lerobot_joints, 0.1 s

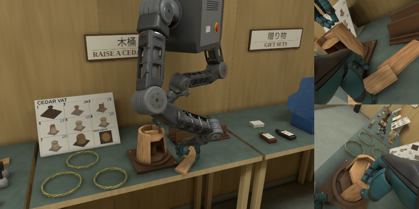R joints -13 18 -79 116 -26 -67 33, 90 101 188, -5 -5 -100, 66 74 -8, 20, tips 15 29 124, 23 64 126, 6 64 125, -10 40 66. L joints -8 30 -112 88 -57 -86 129, -47 101 43, 8 -5 -100, -100 2 -8, 69, tips 15 -5 124, 24 -88 126, 6 -89 125, -10 -40 66. Torso joints 746. Base. Camera -464 1096 692, 48 -81 -33, -86 -51 -1
{"right_j1.pos": -12.9, "right_j2.pos": 18.4, "right_j3.pos": -78.7, "right_j4.pos": 115.8, "right_j5.pos": -26.1, "right_j6.pos": -67.0, "right_j7.pos": 32.8, "right_grip.pos": 21, "right_thumb_x.pos": 14.5, "right_thumb_y.pos": 29.3, "right_thumb_z.pos": 124.0, "right_index_x.pos": 23.2, "right_index_y.pos": 64.2, "right_index_z.pos": 125.7, "right_middle_x.pos": 5.9, "right_middle_y.pos": 63.9, "right_middle_z.pos": 124.8, "right_ring_x.pos": -9.9, "right_ring_y.pos": 40.1, "right_ring_z.pos": 65.7, "left_j1.pos": -7.6, "left_j2.pos": 30.2, "left_j3.pos": -112.0, "left_j4.pos": 88.2, "left_j5.pos": -57.4, "left_j6.pos": -85.7, "left_j7.pos": 128.9, "left_grip.pos": 72, "left_thumb_x.pos": 14.5, "left_thumb_y.pos": -4.7, "left_thumb_z.pos": 124.4, "left_index_x.pos": 23.7, "left_index_y.pos": -88.4, "left_index_z.pos": 125.5, "left_middle_x.pos": 6.5, "left_middle_y.pos": -88.7, "left_middle_z.pos": 125.3, "left_ring_x.pos": -9.9, "left_ring_y.pos": -40.3, "left_ring_z.pos": 65.6, "t1.pos": 745.9, "forward.pos": 0.0, "left.pos": 0.0, "turn_left.pos": 0.0}

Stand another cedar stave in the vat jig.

{"right_j1.pos": -12.9, "right_j2.pos": 18.4, "right_j3.pos": -78.7, "right_j4.pos": 115.8, "right_j5.pos": -26.1, "right_j6.pos": -67.0, "right_j7.pos": 32.9, "right_grip.pos": 21, "right_thumb_x.pos": 14.6, "right_thumb_y.pos": 29.1, "right_thumb_z.pos": 124.0, "right_index_x.pos": 23.2, "right_index_y.pos": 64.1, "right_index_z.pos": 125.7, "right_middle_x.pos": 6.0, "right_middle_y.pos": 64.0, "right_middle_z.pos": 124.8, "right_ring_x.pos": -9.9, "right_ring_y.pos": 40.1, "right_ring_z.pos": 65.8, "left_j1.pos": -7.9, "left_j2.pos": 28.4, "left_j3.pos": -111.3, "left_j4.pos": 84.1, "left_j5.pos": -57.2, "left_j6.pos": -84.2, "left_j7.pos": 130.4, "left_grip.pos": 72, "left_thumb_x.pos": 14.6, "left_thumb_y.pos": -4.8, "left_thumb_z.pos": 124.5, "left_index_x.pos": 23.6, "left_index_y.pos": -88.1, "left_index_z.pos": 125.9, "left_middle_x.pos": 6.4, "left_middle_y.pos": -88.7, "left_middle_z.pos": 125.2, "left_ring_x.pos": -9.9, "left_ring_y.pos": -40.4, "left_ring_z.pos": 65.7, "t1.pos": 745.9, "forward.pos": -0.1, "left.pos": 0.0, "turn_left.pos": 0.0}
